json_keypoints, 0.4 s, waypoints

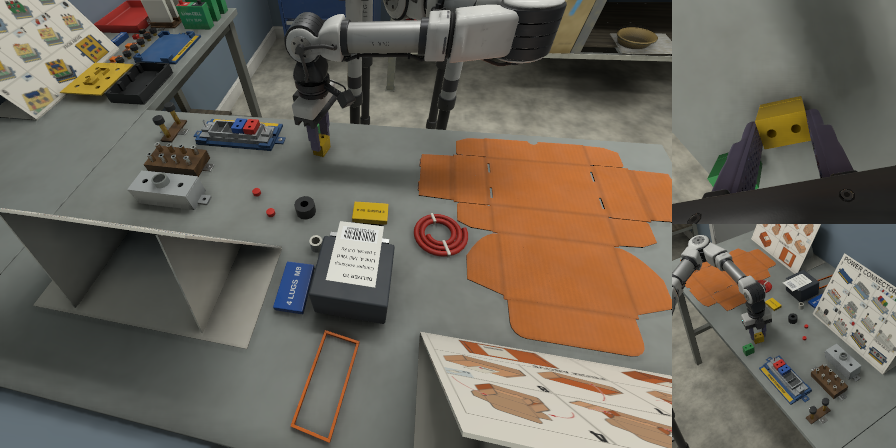R 565 -171 36, 1 0 -100, 97 -25 1, 39. Base. Camera 1146 6 524, -57 -16 -81, -18 98 -7
{"arm": {"points": [564.2, -171.1, 155.6, 536.2, -163.7, 35.5, 593.4, -178.5, 35.8]}, "base": [0.0, 0.0, 0.000]}

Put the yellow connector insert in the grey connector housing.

{"arm": {"points": [564.1, -173.7, 209.0, 541.0, -167.5, 88.9, 588.6, -179.8, 89.2]}, "base": [-0.1, -0.2, 0.000]}
